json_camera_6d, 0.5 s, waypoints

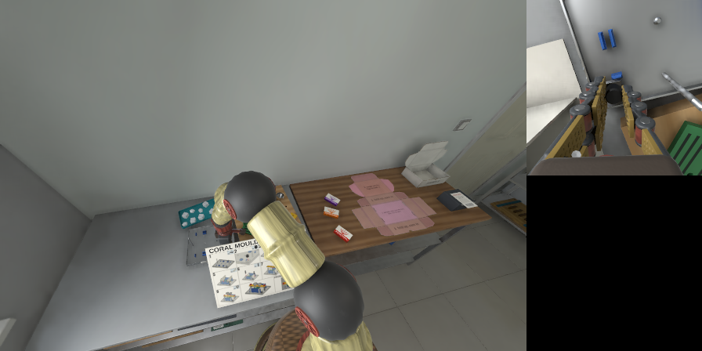R -173 373 948, 0 72 69, -1 -69 72, 19. Base. Camera 1833, 0 -72 -70
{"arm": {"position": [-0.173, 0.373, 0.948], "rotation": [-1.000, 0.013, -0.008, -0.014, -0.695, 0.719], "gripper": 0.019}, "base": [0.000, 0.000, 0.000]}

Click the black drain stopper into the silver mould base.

{"arm": {"position": [-0.172, 0.369, 0.944], "rotation": [-1.000, 0.013, -0.009, -0.015, -0.694, 0.720], "gripper": 0.034}, "base": [0.000, 0.000, 0.000]}
